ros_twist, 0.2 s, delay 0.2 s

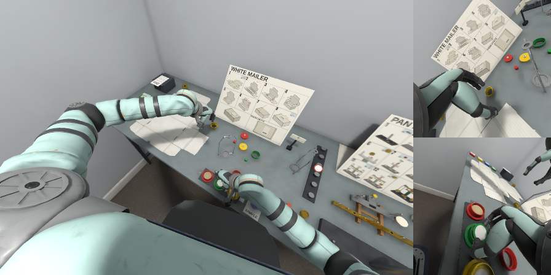R 292 34 27, -14 14 -98, 73 69 0, 19, tips 13 17 91, 14 60 91, 5 37 56. L 506 156 157, 0 0 -100, -89 45 0, 53, tips 13 -6 104, 17 -72 105, 3 -72 105. Base. Head 17 52. Camera 93 23 656, 55 18 -82, 29 -96 -2

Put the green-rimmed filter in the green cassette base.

right_twist: {linear: {x: 0.000, y: 0.000, z: 0.000}, angular: {x: 0.00, y: 0.00, z: 0.00}}
right_gripper: {position: 0.021}
right_thumb: {thumb_x: 0.000, thumb_y: -0.015, thumb_z: 0.001}
right_index: {index_x: 0.000, index_y: 0.011, index_z: 0.001}
right_middle: {middle_x: 0.000, middle_y: 0.000, middle_z: 0.009}
left_twist: {linear: {x: 0.000, y: 0.000, z: 0.000}, angular: {x: 0.00, y: 0.00, z: 0.00}}
left_gripper: {position: 0.053}
left_thumb: {thumb_x: 0.000, thumb_y: 0.000, thumb_z: 0.000}
left_index: {index_x: 0.000, index_y: 0.000, index_z: 0.000}
left_middle: {middle_x: 0.000, middle_y: 0.000, middle_z: 0.000}
cmd_vel: {linear: {x: 0.000, y: 0.000}, angular: {z: 0.00}}
head: {pan: 0.00, tilt: 0.00}
